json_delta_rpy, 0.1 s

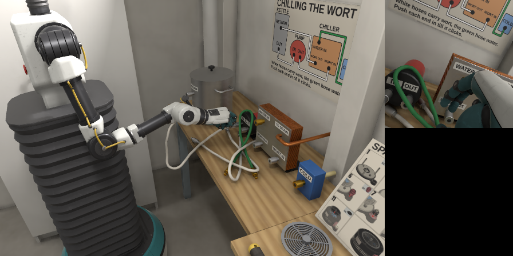R 546 -288 150, 53 14 -84, 83 -31 47, 24, tips 15 27 124, 24 66 126, 7 67 125, -10 40 67, -21 39 59. Base. Camera -20 -1105 726, 38 77 -51, 88 -47 -5

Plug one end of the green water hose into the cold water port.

{"arm": {"position": {"x": 11.2, "y": 1.7, "z": -2.1}, "rotation": {"roll": 1.9, "pitch": -0.8, "yaw": -3.3}}}
